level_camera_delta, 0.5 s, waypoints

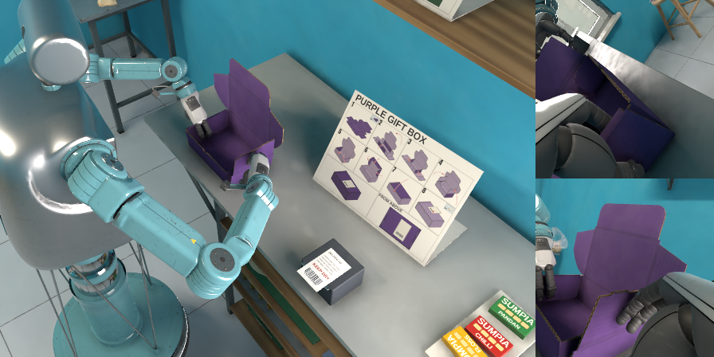R -70 1188 1103, -37 79 49, 39 -35 85, 45, tips 15 16 125, 21 76 126, 4 77 125. L -221 1264 1344, 16 98 9, -53 1 85, 2, tips 16 -37 124, 22 -55 125, 3 -54 124. Base. Camera 2091, -1 74 67, 100 1 0

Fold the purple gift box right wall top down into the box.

R491499525510473472499t500500500i500501500m500500500 L499504499500500501498t503462479i497524487m502516490 B500500500
